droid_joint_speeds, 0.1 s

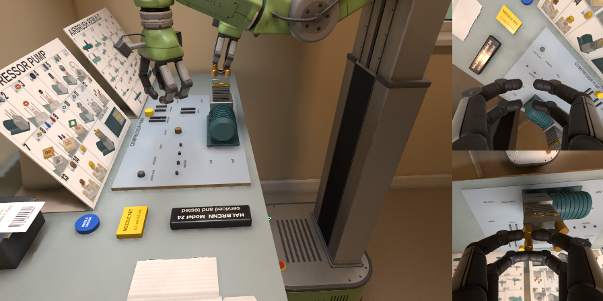R joints -33 -45 59 97 129 122 81, 363 -59 998, 28 -1 -96, 4 100 0, 10, tips 19 -12 131, 18 13 130, -18 6 129, -18 -4 130. L joints 6 -11 58 66 119 149 -116, 490 239 1017, 0 0 -100, 65 -76 0, 15, tips 19 15 131, 18 -16 131, -18 -15 130, -18 15 130. Torso joints 848. Base. Camera 390 846 1278, -4 -83 -55, -100 5 0

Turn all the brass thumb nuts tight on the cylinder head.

[-0.14, 0.06, 0.08, -0.16, -0.43, 0.33, 0.87, 1.00, 0.000, 0.000, 0.000, 0.000, 0.000, 0.000, 0.000, 0.000, 0.000, 0.000, 0.000, 0.000, 0.00, 0.00, 0.00, 0.00, 0.00, 0.00, 0.00, 0.88, 0.000, 0.000, 0.000, 0.000, 0.000, 0.000, 0.000, 0.000, 0.000, 0.000, 0.000, 0.000, -0.001, 0.000, 0.000, 0.00]
